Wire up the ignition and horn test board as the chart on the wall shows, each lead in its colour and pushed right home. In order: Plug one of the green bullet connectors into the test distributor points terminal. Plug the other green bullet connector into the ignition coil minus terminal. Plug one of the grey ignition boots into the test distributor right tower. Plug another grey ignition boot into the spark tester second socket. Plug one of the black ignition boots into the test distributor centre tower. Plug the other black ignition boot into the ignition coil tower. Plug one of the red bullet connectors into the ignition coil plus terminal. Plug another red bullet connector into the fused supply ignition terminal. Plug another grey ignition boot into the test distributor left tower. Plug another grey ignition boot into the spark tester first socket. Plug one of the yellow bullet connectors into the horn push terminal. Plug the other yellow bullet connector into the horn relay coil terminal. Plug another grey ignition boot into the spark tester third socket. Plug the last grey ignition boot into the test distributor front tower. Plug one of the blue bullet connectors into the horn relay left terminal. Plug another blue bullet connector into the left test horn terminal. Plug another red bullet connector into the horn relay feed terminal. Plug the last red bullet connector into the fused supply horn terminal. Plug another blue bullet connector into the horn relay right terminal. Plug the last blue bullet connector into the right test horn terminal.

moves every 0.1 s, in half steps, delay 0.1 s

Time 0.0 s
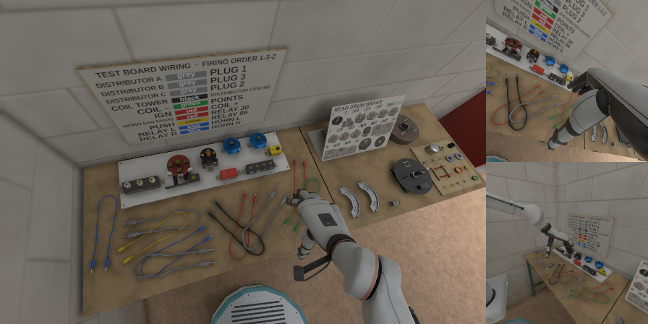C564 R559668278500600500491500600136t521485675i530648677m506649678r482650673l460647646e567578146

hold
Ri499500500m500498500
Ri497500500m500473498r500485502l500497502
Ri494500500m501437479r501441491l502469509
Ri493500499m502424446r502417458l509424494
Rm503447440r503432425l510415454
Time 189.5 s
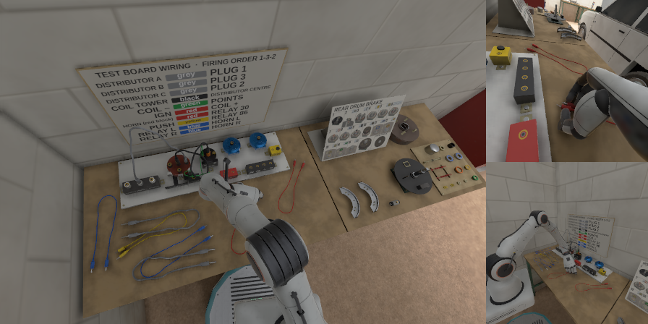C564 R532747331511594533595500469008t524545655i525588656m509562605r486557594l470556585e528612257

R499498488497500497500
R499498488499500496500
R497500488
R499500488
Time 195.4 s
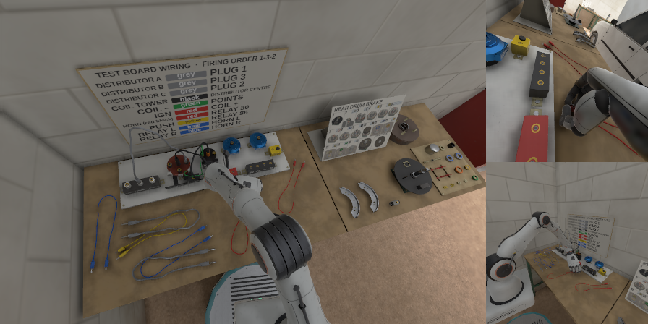C564 R533747336505598519599498486000t525555654i527576657m509561605r486557594l470556585e531614260

Rt500502499i500497498m500500498r500501498l500500498
Rt500503499i500496498m500500497r500501496l500500497
Rm500500496l500500497
Rt500503499m500500497r500501497l501501497
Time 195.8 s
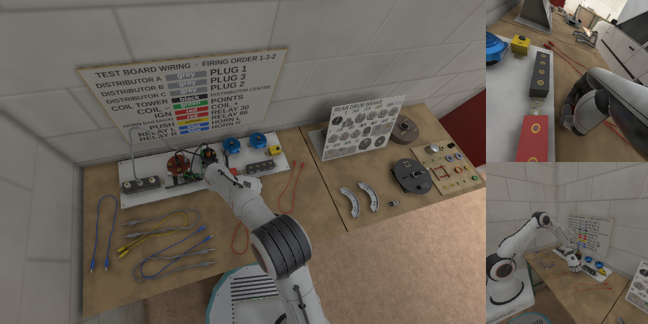C564 R533748336505598519599498486000t525556654i527574656m509561603r486557592l470556583e531614260

Rt500504499m500500497r500501497
Rt500505498i500496498m500501497r499501497l500501497
Ri501496498m500501497r499500497
R501496496t501506497i501495498m500500497r500500497l500500498
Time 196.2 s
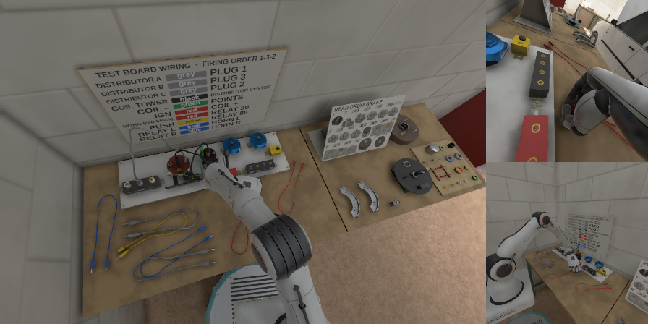C564 R533747336505598519599498486000t525556654i527574656m509562599r486558588l470557579e531614260

R496492495
R487490489t501507496i501494497m500500498r500501498l501501498
R477490486t501508496i501494497m500501497r499501498
R470492484t501506497i501495498m500500496r499501497l500501497
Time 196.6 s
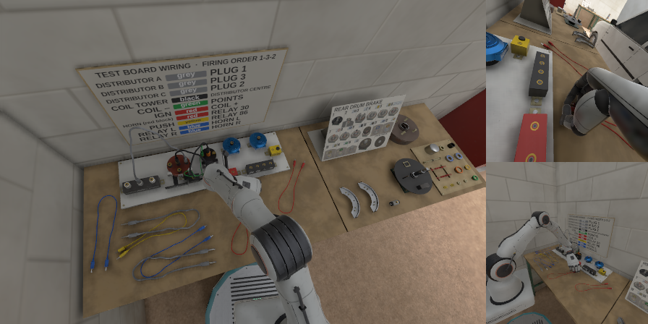C564 R531746335505598519599498486000t525556654i527573656m509562596r486558585l469557577e530613259

R468496482t500504498i500498499m500500496r500501497l500501497
R467500480m500500499l500500499
R472502481r500501500l501500500
R479504485t501505498i501497499m500501500r500501500
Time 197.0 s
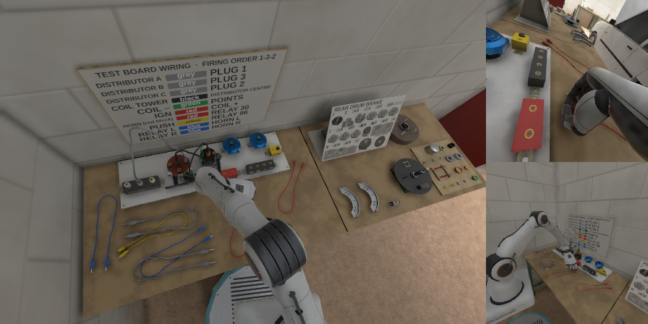C564 R524746332505598519599498486000t524556654i527573656m509563592r486560582l469559574e527613257

R487506491t501505497i501496498m500501499r500501499l501501499
R495504495
R499502498m500500498r499501498l500501498
R501502498
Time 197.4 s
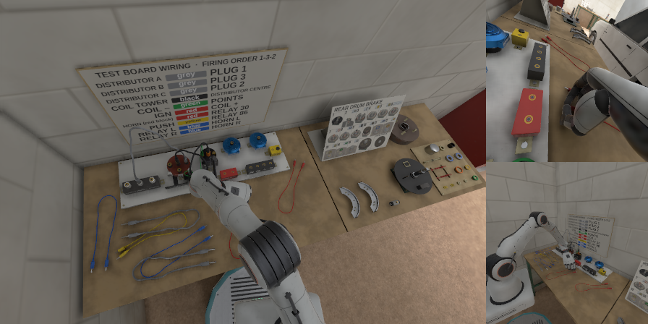C564 R520747330505598519599498485000t525556654i527573656m509564591r486560581l469559574e525614256

Rt501506497
Rt501507497i501495498
Rt501508496i501494497r500500499
Rt501507497i501495498
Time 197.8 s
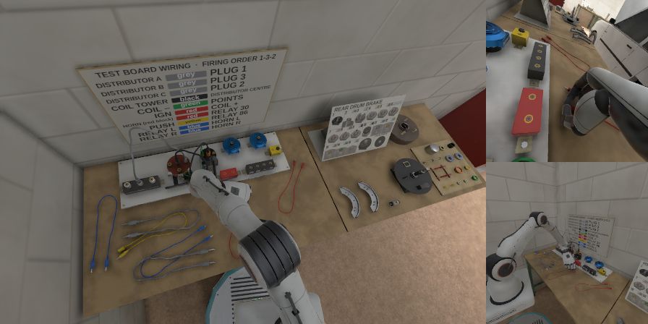C564 R520747330505598519599498486000t525556654i527573656m509564590r485561580l469560572e525614256

Rt500502499i500498499
Rt500499500i500501500r500500501
Rt500498500
Rt500497500i500502500
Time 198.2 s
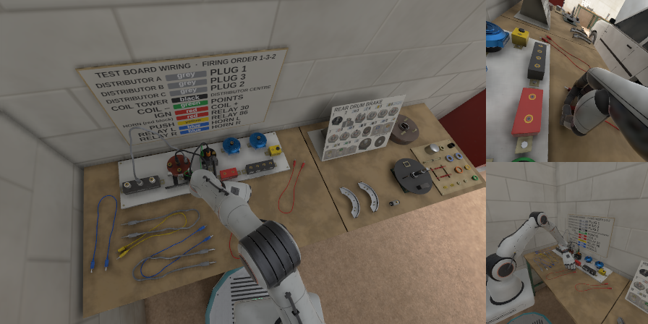C564 R520747330505598519599498486000t525556654i527573656m509564590r486561580l469560572e525614256

Rt500497500i500503500
Rt500493500i499508500m500499502r500499502l500499502
Rt500486502i498513500m500499508
Rt500485502m500499508r500497509l501497507
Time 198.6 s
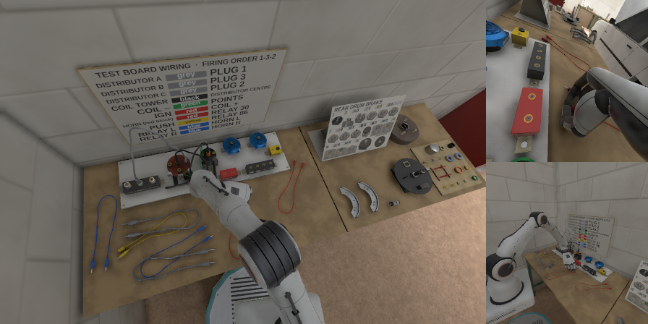C564 R520747329505598519599498486000t525552654i527578656m509563590r486560581l469559573e525614256

Rt500488502m500500509l502496506
Rt499492501m500500508r500499505l501498507
Rt499495500r500500503l501499505
Rt499497500r500500503l500500503
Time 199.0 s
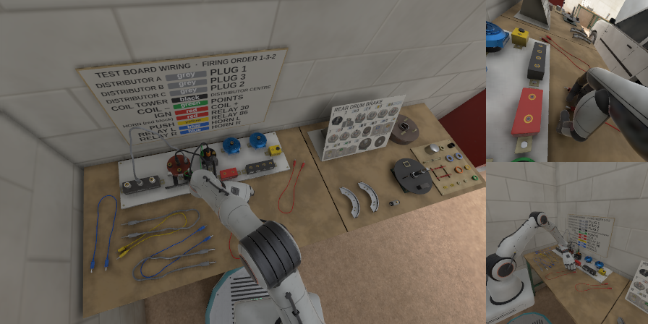C564 R520747330505598519599498486014t525540655i525588656m509562602r486557589l470555580e525614256

R501496498t499499500m499500502r500500503l500500502
R501490498t499501501r500500502
R502486499t500503501m500500501r500500502
R501482498t501506500
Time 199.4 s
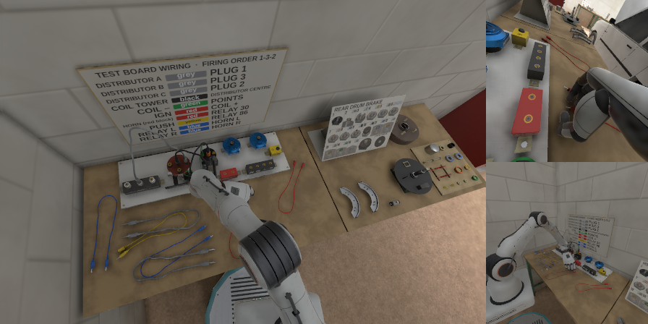C564 R520747329505598519599498486016t524538654i525588656m509562605r486557593l469555584e525613256

R498482486506500498500t501506500
R496482472512500499500
R494486464514500498500t500502500
R493490460513502496500
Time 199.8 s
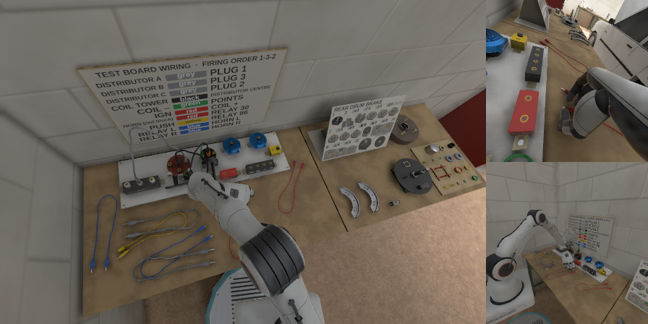C564 R520743327505597523599498486010t525544655i525588656m509562605r486557594l469555584e525610253

R493496462513502496500
R495498468512500497500
R499498482506500498500
R500498494
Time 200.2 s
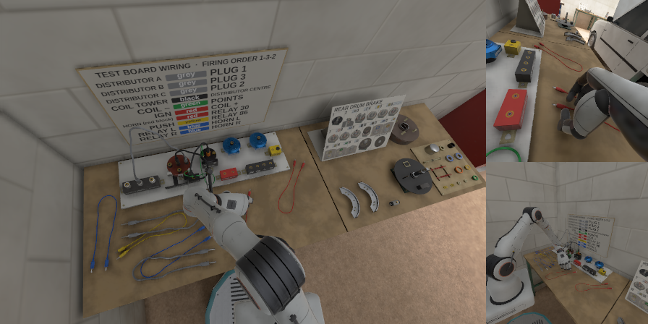C564 R518742320508594533599497485009t525545655i525588656m509562605r486557594l469555584e523606247

hold
hold
hold
R504500499500498500500
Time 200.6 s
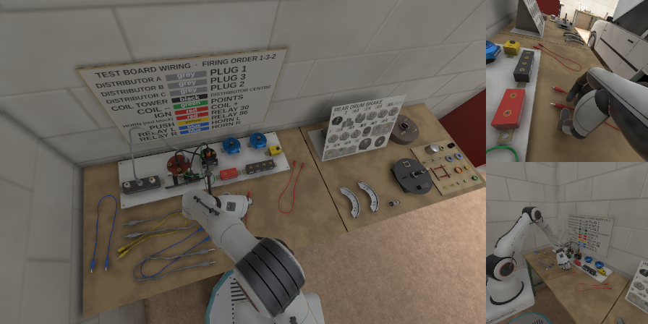C564 R518742319508594533599497485009t525545655i525588656m509562605r486557594l469555584e523606247

R507502502500494500500
R510502505500490500500
R510502505500490500500
R507504504502490499500
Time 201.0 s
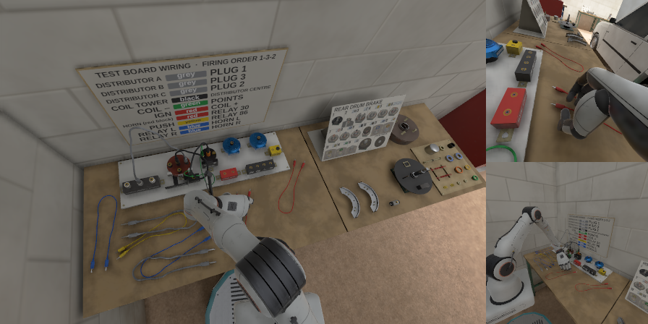C564 R519743320507594533599497489009t525545655i525588656m509562605r486557594l469555584e523606247

R507506504502490499500
R507506504500492500500
R507506502500494500500
R506508500
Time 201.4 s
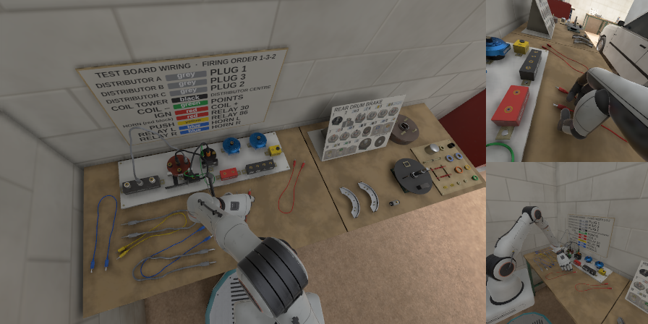C564 R520744321504594534600497496009t525545655i525588656m509562605r486557594l469555584e524606247

R504508499
R502510499
R502510499
R502508499
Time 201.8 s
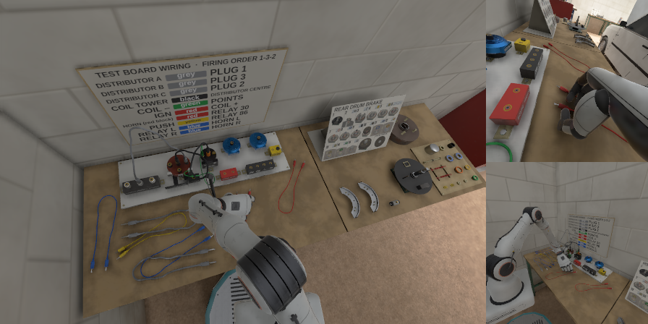C564 R521747322504594534600497497009t525545655i525588656m509562605r486557594l469555584e524607248

R501498498
hold
hold
hold
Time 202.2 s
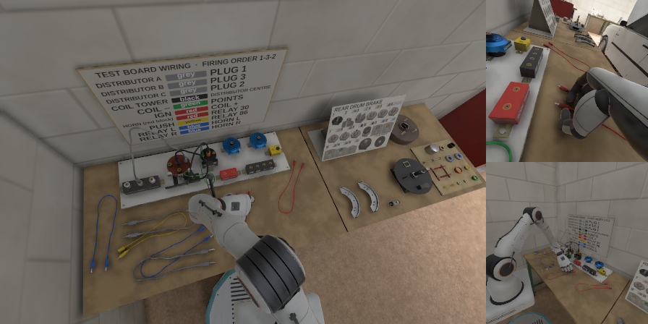C564 R521747322504594534600497497009t525545655i525588656m509562605r486557594l469555584e523607248

hold
hold
R504500499
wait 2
Rt500502500i500498500
Rt500504500i500496500
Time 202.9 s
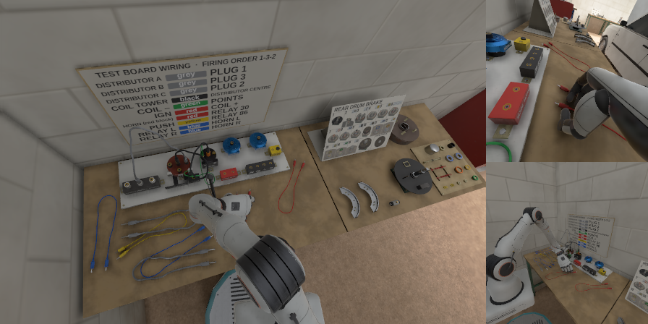C564 R521747322504594534600497497009t525545654i525588656m509562605r486557594l469555584e523607248

Ri500496500
Rt499503500i500495500
R501500498t499503500i500495500
Ri500495500
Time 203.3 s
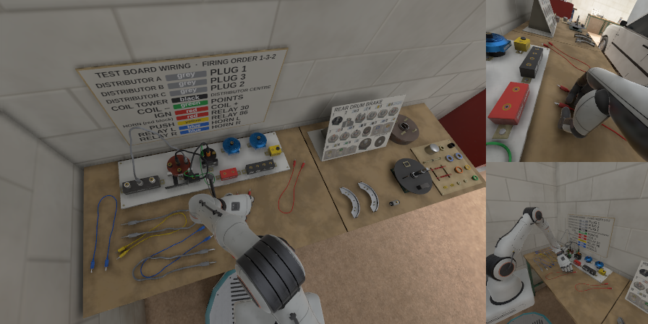C564 R521747322504594534600497497003t525549654i525583657m509562605r486557594l469555584e523607248

Rt500503500i501495500
R502500499t500503500i501495500
Rt500499500i500499500
Rt500502499i500497498m500500499r500500499l501500499
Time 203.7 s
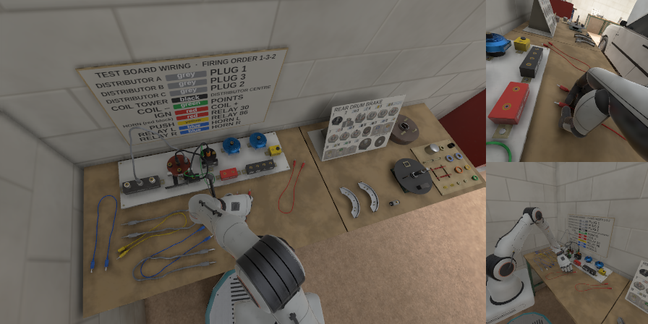C564 R521747322504594534600497497000t525551654i526579657m509562605r486557594l469555584e523607248

Rm500500497r500500497l501501498
Rt500504499i501496498m500500496r500500496l501501497
Rm500500496r500500496l500501497
Rm500500497r500501497
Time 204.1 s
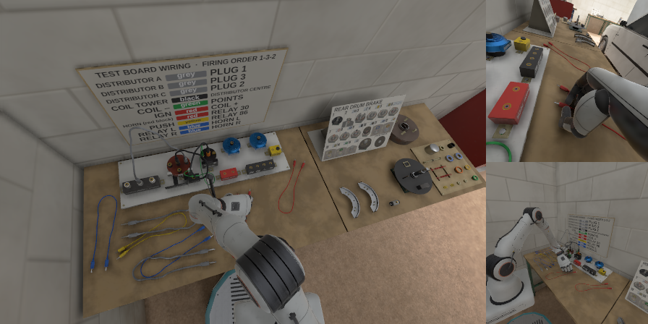C564 R521747322504594534600497497000t525551654i526578656m509562602r486557591l470556582e523607248

hold
R502496499
R502478499
R501458502499504504500
R495448512494518516500t500504499i500496499m500500499r500500499l501500499
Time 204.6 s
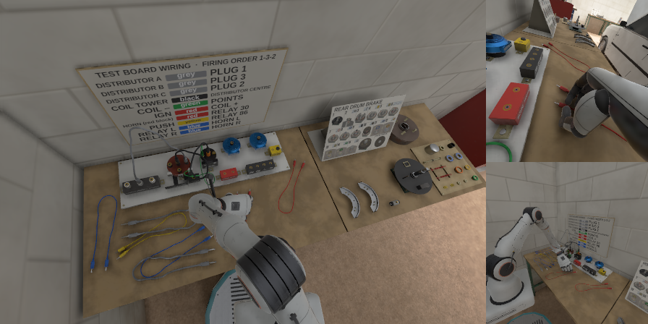C564 R521746322504594534600497497000t524552654i527578656m509562600r486558589l470557580e524606248

R488448522491534527500t501505498m500500497r500500498l501500498
R480458531490540536500t501506498i501495498m500500497r500501497l500501497
R476470534489540541500t501507497i501494497m500500497
R478474533487538541500i501493497r499501498
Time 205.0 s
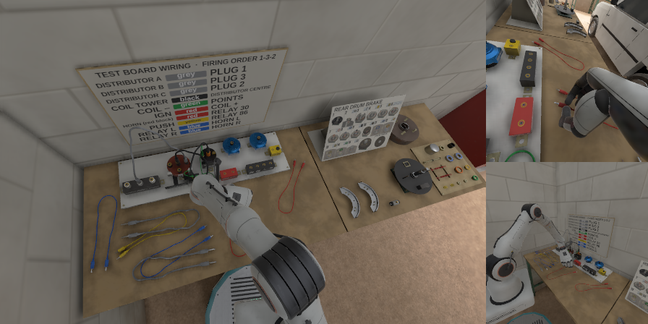C564 R517736326494595529596513476000t525552654i526578657m509562597r486558587l470557578e531602247

R480472531485538542500t501508496i501492496m500500498l501500499
R480470531483538542500t501509496r500500498
R482470530483538542500
R481472535481536543500t501510496i502491495m500501498r500501498l500501498
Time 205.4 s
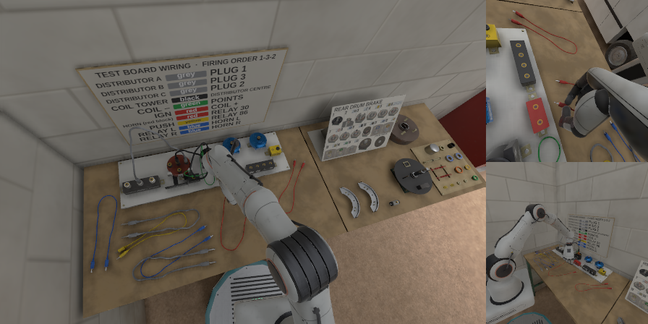C564 R511730332474594524577535447000t525552655i526577657m510562595r486559585l470558577e537603253

R479472537482536545500
R479476537482536545500t501511495i502490494m500501498r499501498
R481476537482534545500
R481476537482532545500t501512494i502488493m500500498r500501498l500500498
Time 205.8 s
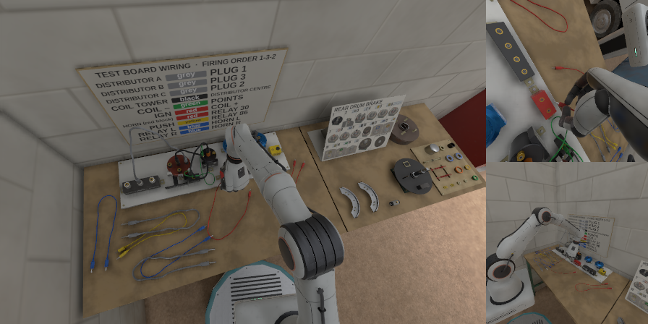C564 R505724340453586521546544423000t525552655i526577657m510563593r486560583l469559575e544608260

R482476538482532545500
R482478540480534545500t502512494m500500498r500501498l500501498
R483478542478532546500
R482478545478530548500
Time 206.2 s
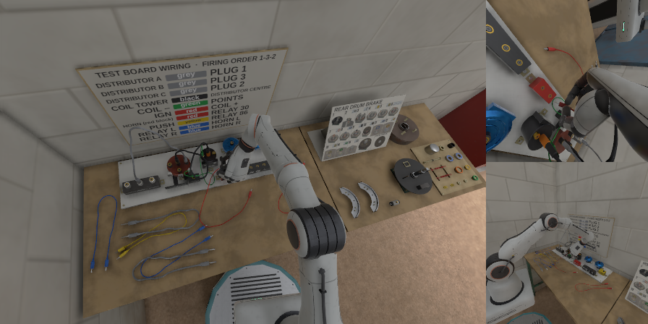C564 R499719348435572523512540409000t525552655i526577657m510563591r486561581l469559573e552616269

R482480545478530548500
R481480543478530548500
R479480543478528548500
R482482547478528548500
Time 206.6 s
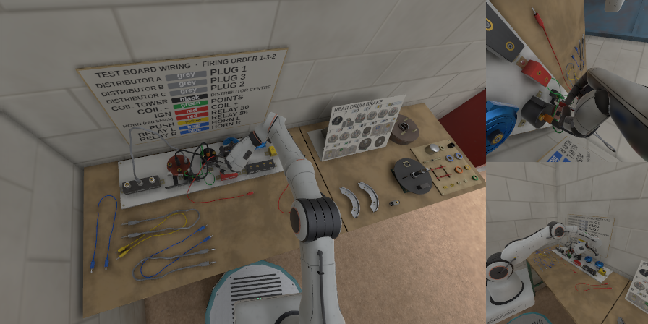C564 R494714358420553528480521404000t525553655i526577657m510563590r486561580l468560572e558629277

R485488544480526545500
R488504532487518535500
R489522520493510521500
R494520508499506511500
